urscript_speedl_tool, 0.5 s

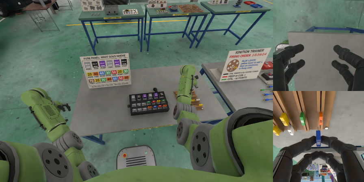R 490 692 514, 57 82 8, -13 -1 99, 2, tips 18 -9 145, 18 9 146, -18 5 146, -18 -5 146. L -505 679 252, 0 100 0, -13 0 99, 60, tips 19 38 147, 18 -38 147, -18 -37 147, -18 38 146. Base. Head -7 56. Camera 810, 0 83 56, 100 0 0

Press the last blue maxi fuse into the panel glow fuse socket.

speedl(in_tool([0.174, -0.037, -0.129, 0.00, 0.00, 0.00]), a=5) # right
rq_move(255) # right
set_thumb([0.000, 0.000, 0.000]) # right
set_index([0.000, 0.000, 0.000]) # right
set_middle([0.000, 0.000, 0.000]) # right
set_ring([0.000, 0.000, 0.000]) # right
speedl(in_tool([0.001, 0.000, 0.000, 0.00, 0.00, 0.00]), a=5) # left
rq_move(134) # left
set_thumb([0.000, 0.000, 0.000]) # left
set_index([0.000, 0.000, 0.000]) # left
set_middle([0.000, 0.000, 0.000]) # left
set_ring([0.000, 0.000, 0.000]) # left
set_base([0.000, 0.000, 0.000])
set_head([0.00, 0.00])
